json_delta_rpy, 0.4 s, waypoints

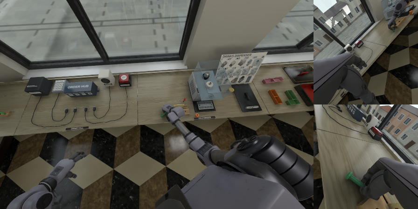R 420 -275 17, 0 0 -100, 99 12 0, 7, tips 14 33 125, 21 54 126, 5 54 125, -12 42 56, -28 40 51. L 391 385 249, 1 -1 -100, -70 72 -1, 96, tips 15 10 124, 25 -101 125, 5 -105 125, -11 -40 66, -27 -38 60. Base. Camera 208 -33 942, 32 -22 -92, -57 -82 0

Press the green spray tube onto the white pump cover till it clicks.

{"right": {"position": {"x": 26.2, "y": 41.1, "z": 57.5}, "rotation": {"roll": 7.0, "pitch": 5.8, "yaw": 3.1}, "grip": 0.00, "thumb": {"thumb_x": 2.4, "thumb_y": 18.8, "thumb_z": -6.3}, "index": {"index_x": -0.9, "index_y": -11.4, "index_z": -4.3}, "middle": {"middle_x": 0.0, "middle_y": -6.6, "middle_z": -3.3}, "ring": {"ring_x": 0.2, "ring_y": -0.3, "ring_z": 0.6}, "little": {"little_x": 0.3, "little_y": -0.3, "little_z": 0.6}}, "left": {"position": {"x": 32.2, "y": -84.6, "z": 8.8}, "rotation": {"roll": -8.5, "pitch": -7.3, "yaw": -9.6}, "grip": 0.72, "thumb": {"thumb_x": 0.0, "thumb_y": -13.0, "thumb_z": 1.2}, "index": {"index_x": -1.7, "index_y": 17.6, "index_z": 0.3}, "middle": {"middle_x": 0.0, "middle_y": 16.8, "middle_z": 0.0}, "ring": {"ring_x": 0.3, "ring_y": 0.0, "ring_z": -0.1}, "little": {"little_x": 0.2, "little_y": -0.2, "little_z": -0.2}}, "base": {"forward": 0.0, "left": -0.2, "turn_left": 0.0}}
